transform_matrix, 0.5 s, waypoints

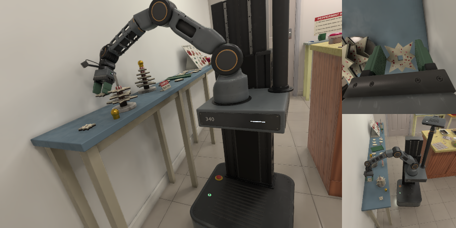R 302 -529 953, 56 1 -83, 9 -99 5, 58. Base. Camera 752 226 1042, -74 -60 -32, -57 80 -20
matrix: 0.823 0.088 0.561 0.302 0.103 -0.995 0.005 -0.529 0.558 0.054 -0.828 0.953; gripper: 0.058
base: 0.000 0.000 0.000

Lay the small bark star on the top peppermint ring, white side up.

matrix: 0.814 -0.271 0.514 0.300 -0.166 -0.956 -0.242 -0.485 0.557 0.111 -0.823 1.049; gripper: 0.057
